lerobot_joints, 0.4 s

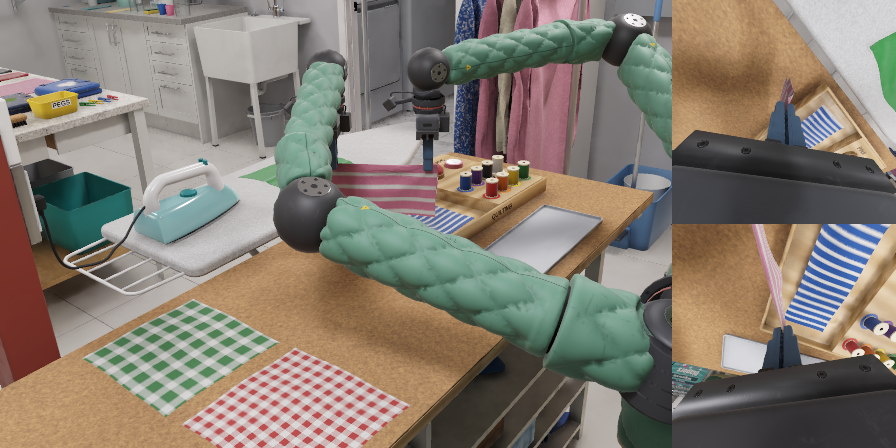R joints 128 42 -109 109 -62 88 33, 689 -152 180, 0 0 -100, 49 -87 0, 2. L joints 105 16 -85 73 101 -102 -92, 874 -49 183, 0 0 -100, 48 -88 0, 2. Torso joints 445. Base. Camera -46 1071 706, 58 -70 -42, -79 -61 -5
{"right_j1.pos": 127.9, "right_j2.pos": 41.9, "right_j3.pos": -109.4, "right_j4.pos": 109.5, "right_j5.pos": -62.4, "right_j6.pos": 87.7, "right_j7.pos": 33.2, "right_grip.pos": 2, "left_j1.pos": 104.6, "left_j2.pos": 15.7, "left_j3.pos": -84.6, "left_j4.pos": 73.2, "left_j5.pos": 100.6, "left_j6.pos": -102.4, "left_j7.pos": -91.7, "left_grip.pos": 2, "t1.pos": 444.8, "forward.pos": 0.0, "left.pos": 0.0, "turn_left.pos": 0.0}

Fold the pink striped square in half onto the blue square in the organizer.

{"right_j1.pos": 130.0, "right_j2.pos": 46.2, "right_j3.pos": -111.3, "right_j4.pos": 112.0, "right_j5.pos": -62.5, "right_j6.pos": 88.4, "right_j7.pos": 41.4, "right_grip.pos": 5, "left_j1.pos": 104.6, "left_j2.pos": 8.3, "left_j3.pos": -84.3, "left_j4.pos": 67.2, "left_j5.pos": 99.9, "left_j6.pos": -102.2, "left_j7.pos": -100.5, "left_grip.pos": 0, "t1.pos": 445.4, "forward.pos": 0.0, "left.pos": 0.1, "turn_left.pos": 0.0}
